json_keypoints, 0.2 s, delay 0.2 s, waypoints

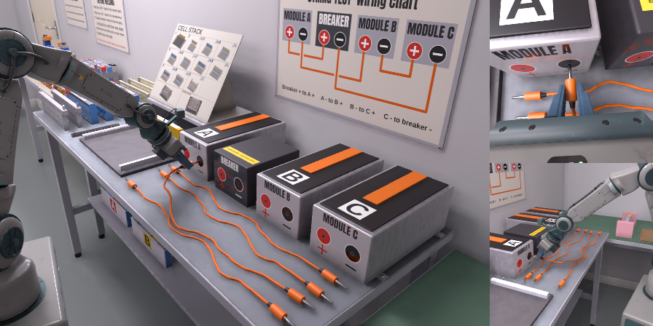R 576 220 917, 57 10 -82, 17 -99 0, 17. Camera 210 -850 1451, 42 80 -43, 88 -47 0
{"arm": {"points": [508.4, 207.9, 1014.8, 573.3, 237.6, 916.6, 579.6, 201.6, 916.7]}}

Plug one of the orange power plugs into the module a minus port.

{"arm": {"points": [533.8, 212.9, 1014.2, 601.0, 234.6, 916.6, 604.6, 214.9, 916.8]}}
